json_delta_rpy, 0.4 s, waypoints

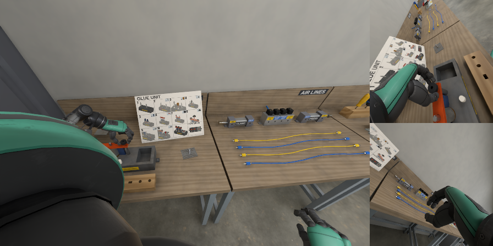R 366 -168 184, 70 11 -71, 65 31 69, 19, tips 15 30 124, 24 64 125, 6 64 125, -10 40 66, -22 39 59. L 278 560 163, -1 1 -100, -84 55 1, 28, tips 15 -24 124, 23 -65 124, 6 -68 124, -10 -40 58, -22 -41 53. Base. Head 34 40. Camera 74 49 667, 63 43 -64, 56 -83 0

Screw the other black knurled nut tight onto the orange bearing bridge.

{"right": {"position": {"x": -0.7, "y": -0.5, "z": 0.3}, "rotation": {"roll": 0.0, "pitch": -0.1, "yaw": 0.0}, "grip": 0.21, "ring": {"ring_x": -0.1, "ring_y": 0.0, "ring_z": -0.3}, "little": {"little_x": 0.1, "little_y": -0.5, "little_z": 0.0}}, "left": {"position": {"x": 0.0, "y": -0.8, "z": 0.4}, "rotation": {"roll": 0.0, "pitch": -0.4, "yaw": 51.8}, "grip": 0.30, "thumb": {"thumb_x": 1.1, "thumb_y": -1.2, "thumb_z": -0.8}, "index": {"index_x": 0.0, "index_y": -2.5, "index_z": 0.0}, "middle": {"middle_x": 0.0, "middle_y": -1.4, "middle_z": 0.0}, "ring": {"ring_x": 0.0, "ring_y": 0.1, "ring_z": 0.9}, "little": {"little_x": 0.9, "little_y": 0.8, "little_z": 0.5}}, "base": {"forward": -0.3, "left": 0.1, "turn_left": 0.0}, "head": {"pan": -0.9, "tilt": 0.1}}
